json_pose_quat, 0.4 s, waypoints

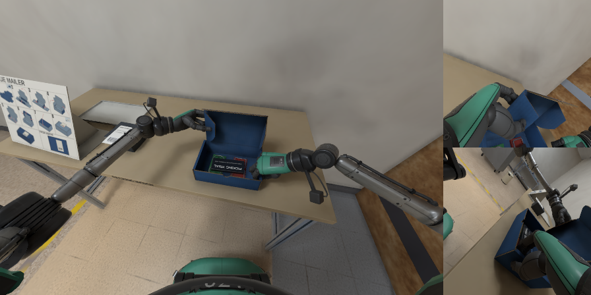R 407 -135 850, 23 8 -97, 15 98 12, 3, tips 14 38 124, 22 56 125, 5 57 124, -10 43 56, -22 41 51. L 558 44 966, -28 -94 -22, -96 29 -3, 26, tips 15 -26 124, 23 -67 124, 6 -67 124, -10 -40 63, -21 -39 57. Base. Head 0 42. Camera 127 1 1316, 67 1 -74, 1 -100 0
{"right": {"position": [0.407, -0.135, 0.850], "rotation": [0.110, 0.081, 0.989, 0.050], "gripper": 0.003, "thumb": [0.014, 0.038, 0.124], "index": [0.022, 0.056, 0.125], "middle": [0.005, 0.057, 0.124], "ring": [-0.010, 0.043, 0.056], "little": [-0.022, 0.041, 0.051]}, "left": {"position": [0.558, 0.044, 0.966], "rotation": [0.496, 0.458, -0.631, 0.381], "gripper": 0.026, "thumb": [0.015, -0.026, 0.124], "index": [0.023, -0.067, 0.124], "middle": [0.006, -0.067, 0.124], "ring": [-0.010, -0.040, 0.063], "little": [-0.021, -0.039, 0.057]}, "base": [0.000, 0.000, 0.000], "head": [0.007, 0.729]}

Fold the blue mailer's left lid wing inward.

{"right": {"position": [0.407, -0.135, 0.843], "rotation": [0.107, 0.080, 0.990, 0.049], "gripper": 0.000, "thumb": [0.017, 0.072, 0.107], "index": [0.019, 0.035, 0.115], "middle": [0.005, 0.041, 0.115], "ring": [-0.010, 0.042, 0.056], "little": [-0.021, 0.041, 0.051]}, "left": {"position": [0.563, 0.040, 0.966], "rotation": [0.482, 0.481, -0.613, 0.400], "gripper": 0.020, "thumb": [0.015, -0.031, 0.124], "index": [0.023, -0.066, 0.124], "middle": [0.006, -0.066, 0.124]}, "head": [0.006, 0.729]}
